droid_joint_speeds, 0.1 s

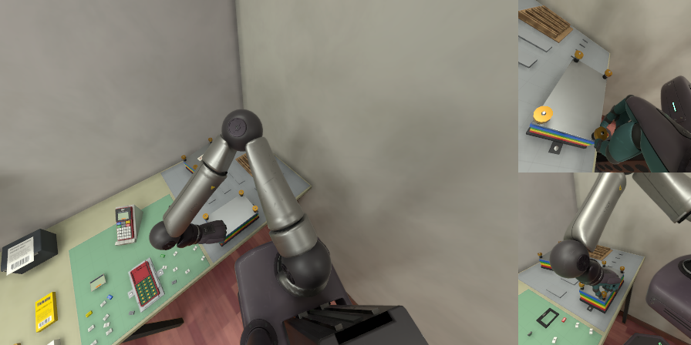R joints -15 57 62 115 122 -90 12, 263 226 956, 0 0 -100, 16 -99 0, 9, tips 14 30 124, 16 63 125, 7 45 62, -10 43 56, -22 41 51. Torso joints 763. Base. Camera 13 135 1641, 58 -17 -80, -28 -96 0

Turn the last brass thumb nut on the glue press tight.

[0.00, 0.00, 0.00, 0.00, 0.00, 0.00, 0.00, 0.86, -0.003, -0.024, 0.000, -0.006, 0.026, 0.001, 0.000, 0.000, 0.000, 0.000, 0.000, 0.000, 0.000, 0.000, 0.000, 0.000, 0.000, 0.000, 0.00]
